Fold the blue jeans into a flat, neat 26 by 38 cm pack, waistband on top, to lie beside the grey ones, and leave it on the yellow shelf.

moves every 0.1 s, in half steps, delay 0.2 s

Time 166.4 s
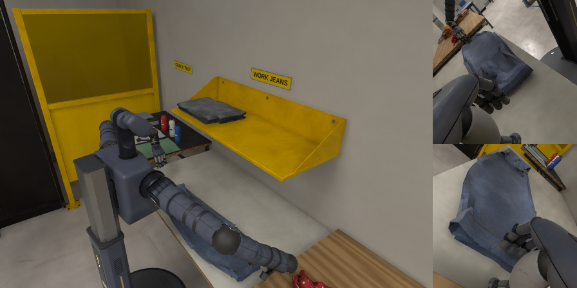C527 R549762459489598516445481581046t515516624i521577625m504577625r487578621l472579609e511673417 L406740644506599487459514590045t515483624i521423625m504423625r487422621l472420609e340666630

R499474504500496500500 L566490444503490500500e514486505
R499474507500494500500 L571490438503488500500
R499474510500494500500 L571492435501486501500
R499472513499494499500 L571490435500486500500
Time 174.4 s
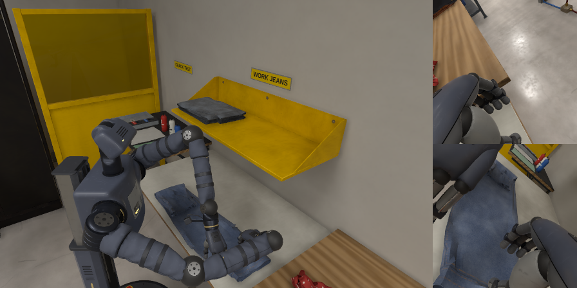C527 R542735467491598515450482585046t515516624i521577625m504577625r487578621l472579609e496694408 L504735450483598496449494586045t515483624i521423625m504423625r487422621l472420609e485626523

B537501523
B523501513
R494496495
R491494495
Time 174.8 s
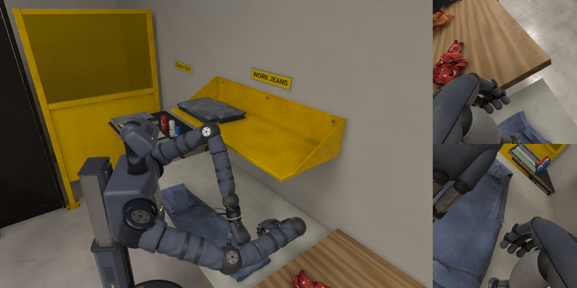C527 R562736480489598514443482580046t515516624i521577625m504577625r487578621l472579609e517694416 L525736461482598494442494582045t515483624i521423625m504423625r487422621l472420609e498626530

hold
hold
hold
hold
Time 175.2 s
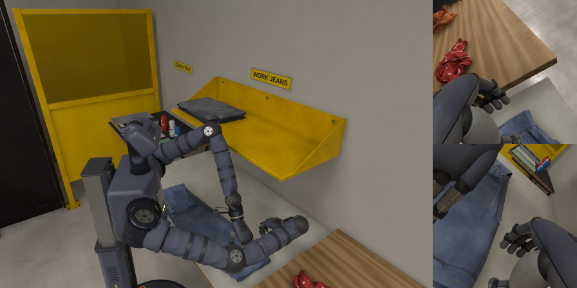C527 R561734480490598514443483580046t515516624i521577625m504577625r487578621l472579609e517694416 L525735460483598495442495582045t515483624i521423625m504423625r487422621l472420609e498626530

hold
hold
R499502499 L497502500
R501514501e500512500 L501514501e500512500
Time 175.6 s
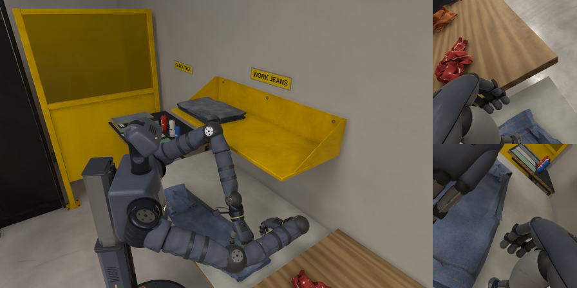C527 R562735480490598514443482580046t515516624i521577625m504577625r487578621l472579609e517694416 L525735461483598494442495581045t515483624i521423625m504423625r487422621l472420609e498626530

R501530501e500530500 L501530501e500530500
R500542500e500542500 L500544500e500544500
R500550500e499548501 L499550499e503548500
R500550500e499546501 L500550500e503548497
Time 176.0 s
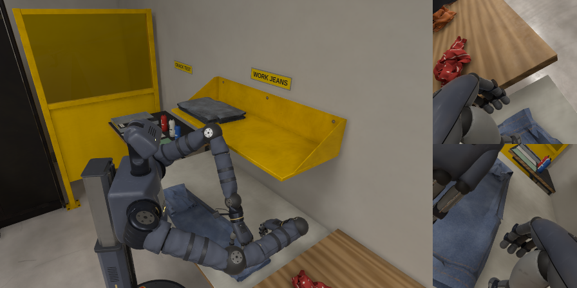C527 R562740480490598514443483580046t515516624i521577625m504577625r487578621l472579609e517699416 L525740461483598495442495581045t515483624i521423625m504423625r487422621l472420609e498632530

R500546500e500544500 L500544500e501544499
R500534500e500540497 L500534500e496536502
R500518500e501526499 L500518500e494522503
hold
